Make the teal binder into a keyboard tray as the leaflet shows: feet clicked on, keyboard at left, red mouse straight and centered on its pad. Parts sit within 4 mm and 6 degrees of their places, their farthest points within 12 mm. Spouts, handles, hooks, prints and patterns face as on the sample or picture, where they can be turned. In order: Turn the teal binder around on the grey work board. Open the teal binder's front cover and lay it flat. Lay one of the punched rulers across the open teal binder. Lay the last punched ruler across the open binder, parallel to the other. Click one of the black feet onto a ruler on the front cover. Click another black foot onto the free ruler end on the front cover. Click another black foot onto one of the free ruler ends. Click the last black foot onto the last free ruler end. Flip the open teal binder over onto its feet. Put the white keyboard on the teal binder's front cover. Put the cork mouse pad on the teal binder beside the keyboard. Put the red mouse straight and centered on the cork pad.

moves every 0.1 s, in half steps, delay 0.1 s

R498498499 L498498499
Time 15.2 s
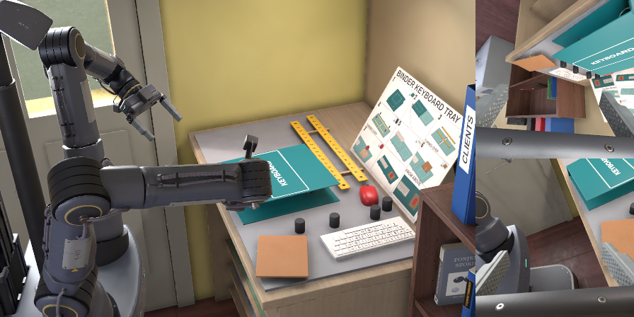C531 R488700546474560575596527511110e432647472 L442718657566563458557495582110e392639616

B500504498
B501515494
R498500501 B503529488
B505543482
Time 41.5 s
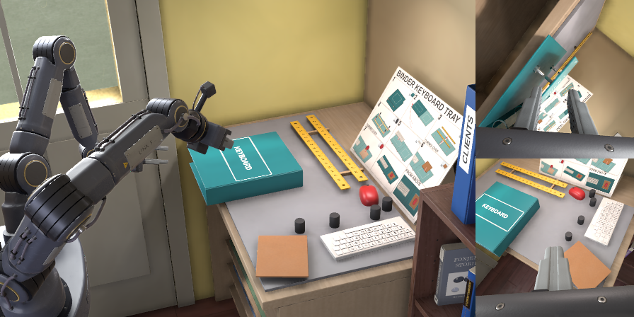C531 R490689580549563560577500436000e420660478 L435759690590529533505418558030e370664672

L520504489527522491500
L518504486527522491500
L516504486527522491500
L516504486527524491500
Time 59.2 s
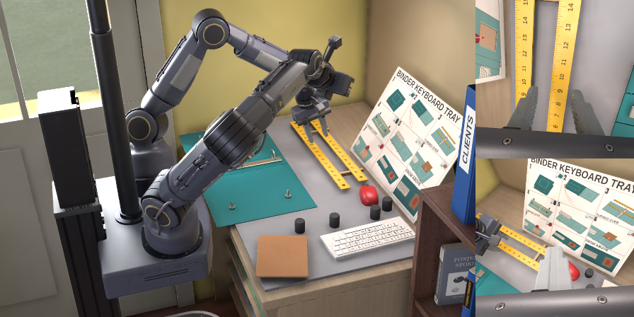C531 R564688638550562561577500436000e493661537 L553758704520598506406521472039e477658685

L509514480492502525500e548546492
L505508487494502517500
L500502494
hold
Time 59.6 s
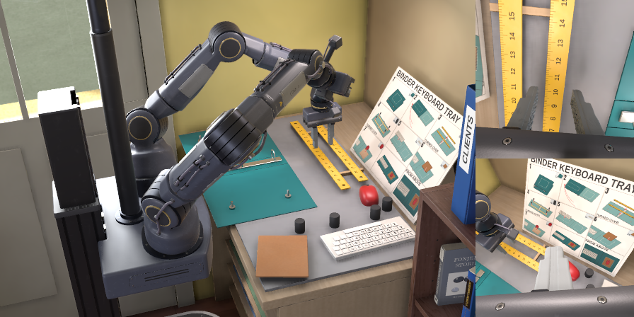C531 R564688638550562561577500436000e493661537 L556762700501600500404501473039e487667684

L498498499500500500500
hold
hold
hold
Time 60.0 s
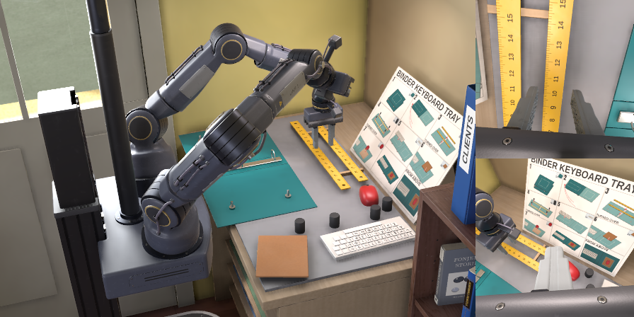C531 R564688638550562561577500436000e493661537 L556762700500600500404500473039e487667684

hold
R498500501501502502500
R495504503503504505500
R495510505504506509500
R493514504507508514500
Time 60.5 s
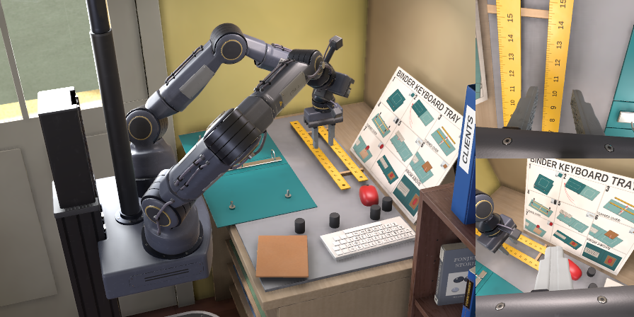C531 R564688638550562561576502435000e493661537 L556762700500600500404500473039e487667684

R492518506510512519500
R489522510510514523500
R487526511511516528500
R487530511512520532500
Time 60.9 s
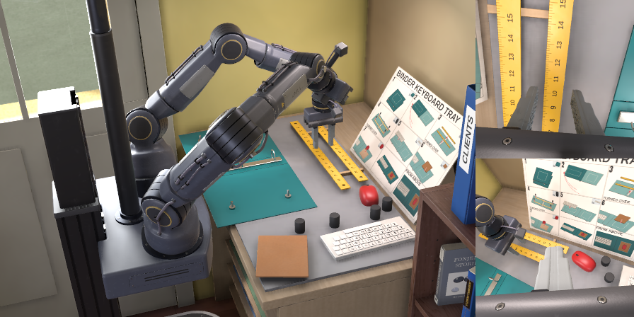C531 R563692640546565561569516430000e494661538 L556762700500600500404500473039e487667684

R485532511513524537500
R482536512513528538500
R480538511514532543500
R479540511515534545500
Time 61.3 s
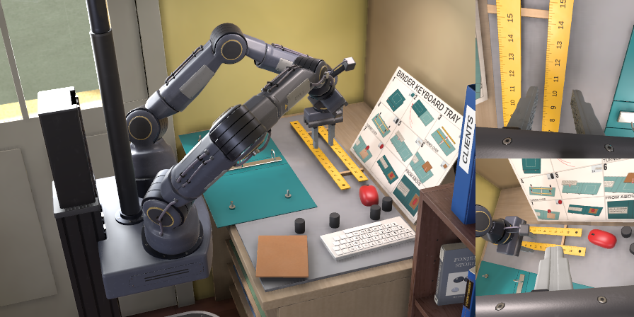C531 R560701642538571560545542421000e495660540 L556762700500600500404500473039e487667684

R478544513514538549500e508494519
R476544512514540551500e507494522
R474544512513544553500
R473546509513550555500
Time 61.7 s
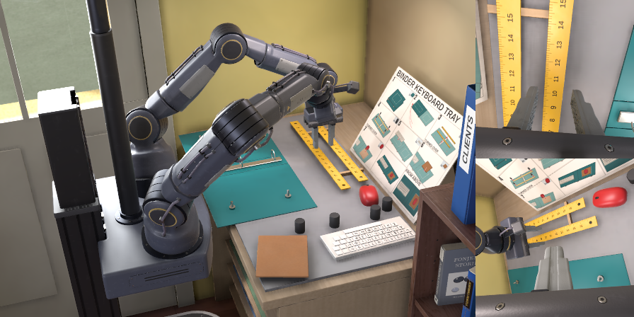C531 R556709645529576559508559420000e497659544 L556762700500600500404500473039e487667684

R473546509510552556500
R471548509507556560500
R471546507505558559500e509494527
R471546507505562559500e505492528
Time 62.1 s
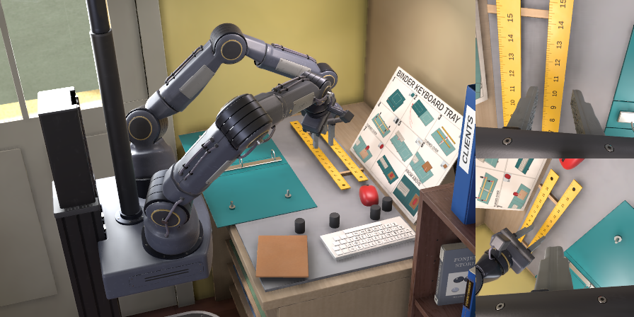C531 R550721647516582556447555435000e499659549 L556762700500600500404500473039e487667684

R469544506503566561500e505492528
R470542505501566560500e505494528
R470542503499570560500e505494528
R471540501497572559500e505494528
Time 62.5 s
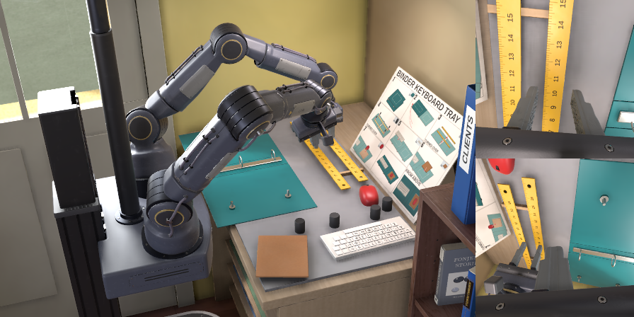C531 R544731648505585552406522473000e499657555 L556762700500600500404500473039e487667684

R473538499495574559500e503494530
R474536497494574556500e501494529
R476532498492576556500e501494529
R478528496490576553500e501494529
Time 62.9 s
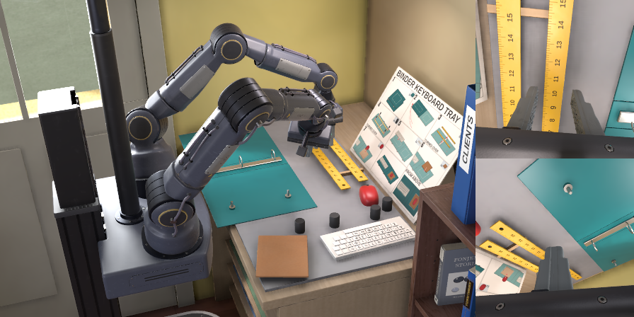C531 R538739648496587549406480527000e499655561 L556762700500600500404500473039e487667684

R478528496488576553500e498494531
R481526495487574548500e496494530
R483524495487576548500e497494528
R485520494486574544500e495494526
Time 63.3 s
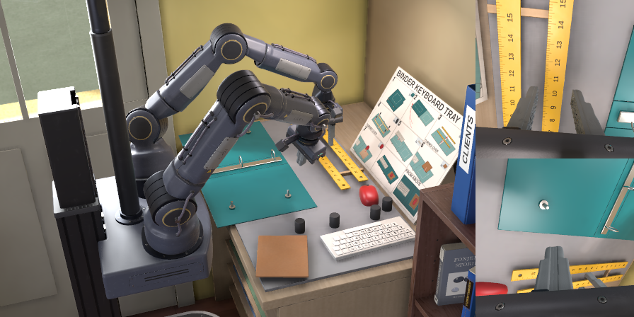C531 R534745647489588546448455573000e499653567 L556762700500600500404500473039e487667684

R487518495486574544500e495492528
R487516495487572540500
R491514494488570538500
R491512494488568536500
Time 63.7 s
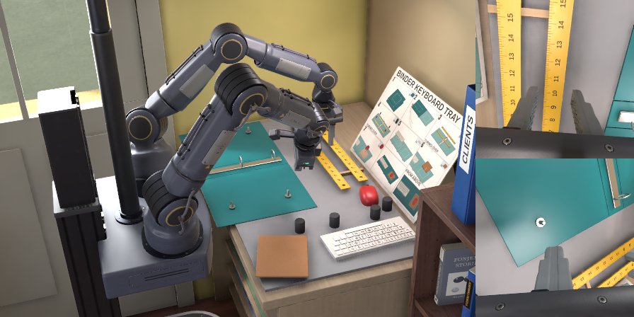C531 R532749646486588545508455589000e497652572 L556762700500600500404500473039e487667684

R493510494489564534500e492494525
R495508495488560532500e489494526
R497506495489556528500e492496523
R498504493491554527500
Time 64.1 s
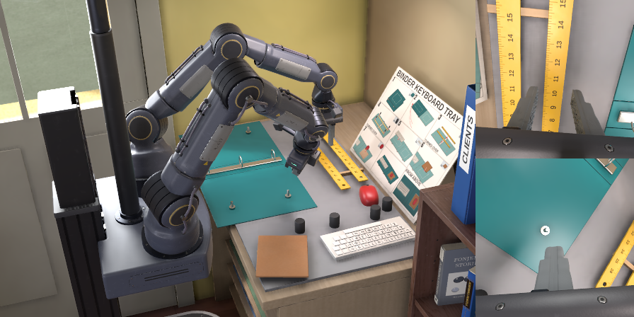C531 R531751645485588544557471577000e495650577 L556762700500600500404500473039e487667684

R500504494492550523500
R499502496493544521500
R499502496493540519500e494496517
R499502496496536515500
